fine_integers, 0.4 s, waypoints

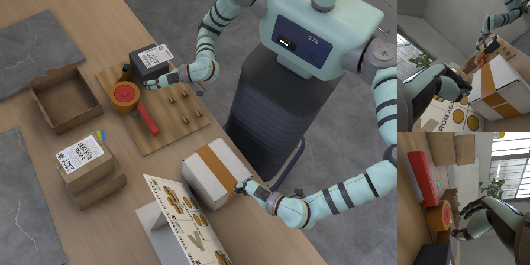R 383 -357 120, 8 -71 -70, 89 -26 37, 35, tips 12 15 104, 18 62 106, 3 63 105. L 534 108 165, 3 -47 -88, -5 88 -47, 0, tips 10 -37 102, 19 -40 105, 3 -42 106. Base. Camera 998 182 1282, -42 -23 -88, -60 80 8
38308,-35699,11965,20131,12898,-4383,3452,1229,1550,10436,1819,6249,10565,289,6275,10517,53392,10829,16528,-802,30331,-7581,0,1049,-3683,10182,1916,-4020,10493,298,-4161,10554,0,0,0

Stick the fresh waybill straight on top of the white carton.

30004,-35751,12658,20025,11858,1592,3498,1231,1553,10436,1821,6233,10563,292,6279,10513,53406,10812,16516,-814,30342,-7561,0,1038,-3615,10178,1908,-4011,10526,283,-4087,10472,1,-3,-2
